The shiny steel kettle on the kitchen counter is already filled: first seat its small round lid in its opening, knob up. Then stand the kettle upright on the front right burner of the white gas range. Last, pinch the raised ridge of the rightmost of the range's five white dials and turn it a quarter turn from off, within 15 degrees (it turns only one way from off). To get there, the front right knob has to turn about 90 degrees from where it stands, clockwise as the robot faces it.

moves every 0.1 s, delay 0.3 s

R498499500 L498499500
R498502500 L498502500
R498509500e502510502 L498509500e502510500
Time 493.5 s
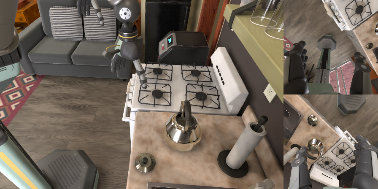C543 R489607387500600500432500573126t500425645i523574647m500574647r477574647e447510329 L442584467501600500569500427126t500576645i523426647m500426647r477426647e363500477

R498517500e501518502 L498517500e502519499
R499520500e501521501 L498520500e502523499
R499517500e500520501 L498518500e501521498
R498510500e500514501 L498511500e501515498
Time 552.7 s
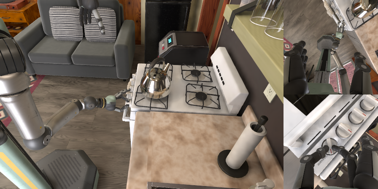C543 R477712453584537539500427569005t500487644i523585642m500509646r477583643e393665358 L442594467500600500569500427126t500576645i523426647m500426647r477426647e363510477

R503500498519499498500r500498501
R503500498519499498500i500497501
R503500499518500498500
R503500499518500498500
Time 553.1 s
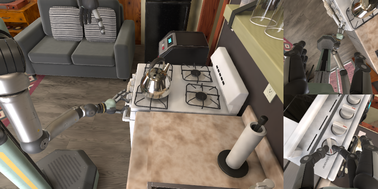C543 R477713452584524549498411546005t500487644i523582643m500509646r477580644e393665353 L442594467500600500569500427126t500576645i523426647m500426647r477426647e363510477

R504500499518499498500i500498501
R504500499518499498500
R504500499518499498500
R504500500518500497500
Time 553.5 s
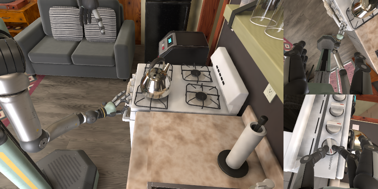C543 R477713452584508554496402520005t500487644i523579644m500509646r477578645e392665354 L442594467500600500569500427126t500576645i523426647m500426647r477426647e363510477

R504500500518500497500
R504500500518499498500
R504499500515499498500
R504499501511500498500
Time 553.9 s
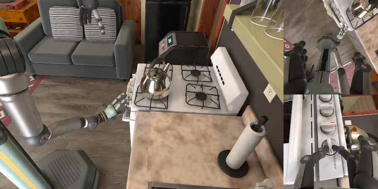C543 R477714452583491555494400493005t500487644i523578645m500509646r477578645e390665361 L442594467500600500569500427126t500576645i523426647m500426647r477426647e363510477

hold
hold
R502497500497500500500t500522489m500467479
R499496500493500500500t500509496m500485493
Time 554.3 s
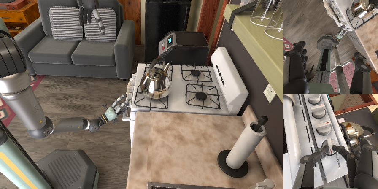C543 R477715452582479553493404474005t500487644i523578645m500510646r477578645e390666371 L442594467500600500569500427126t500576645i523426647m500426647r477426647e363510477

R499496500494500500500t500499500m500500501
R497497501497500500500m500501500
R492498501m500501500
R485498502t500501499m500501499
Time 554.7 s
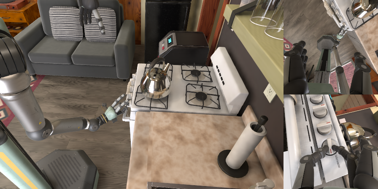C543 R477714452582483555493402479006t500486644i523578645m500509646r477578645e390666369 L442594467500600500569500427126t500576645i523426647m500426647r477426647e363510477

R478497502t500500499m500502500
R473496502t500495500i500507497m500508500r500507496
R470494502t500490501i500514492m500511501r500514492
R470493502i500515491r500519488
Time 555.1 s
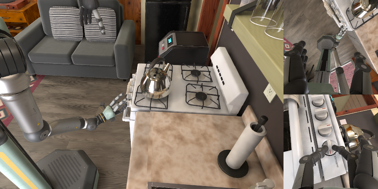C543 R473714452582484555494402481009t500485644i523578645m500511646r477578645e388665367 L442594467500600500569500427126t500576645i523426647m500426647r477426647e363510477

R476495502t500494500i500513491m500506500r500516490
R483496501t500497500i500512491m500503500r500512491
R491497501i500509493m500502500
Ri500507495r500503497
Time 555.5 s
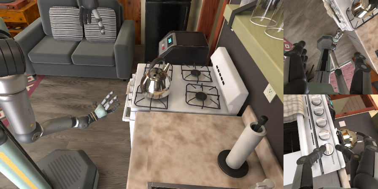C543 R460712453582484555494402481026t500477645i523591638m500521647r477592637e381665364 L442594467500600500569500427126t500576645i523426647m500426647r477426647e363510477

Ri500504497r500502498
hold
R499499499
Rr500503498
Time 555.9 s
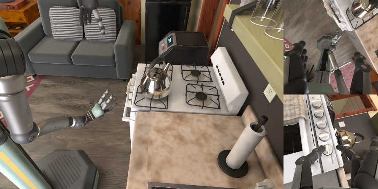C543 R457711454582484555493402481030t500475645i523602630m500523647r477598633e378664364 L442594467500600500569500427126t500576645i523426647m500426647r477426647e363510477

hold
Rr500504496
Rr500503497
hold
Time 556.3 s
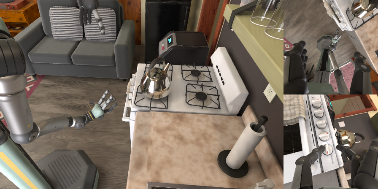C543 R457711453582484555493402481030t500475645i523603629m500523647r477599633e378664364 L442594467500600500569500427126t500576645i523426647m500426647r477426647e363510477

hold
hold
hold
hold
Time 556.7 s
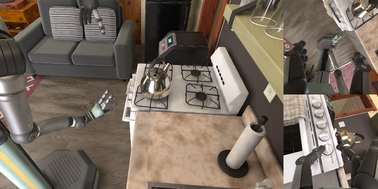C543 R457711453582484555493402481030t500475645i523603629m500523647r477602630e378664364 L442594467500600500569500427126t500576645i523426647m500426647r477426647e363510477

hold
hold
hold
hold
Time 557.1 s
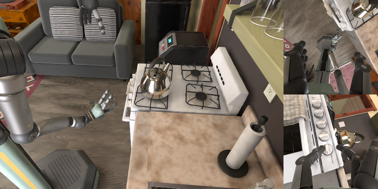C543 R457711453582484555493402481030t500475645i523603629m500523647r477602629e378664364 L442594467500600500569500427126t500576645i523426647m500426647r477426647e363510477

done
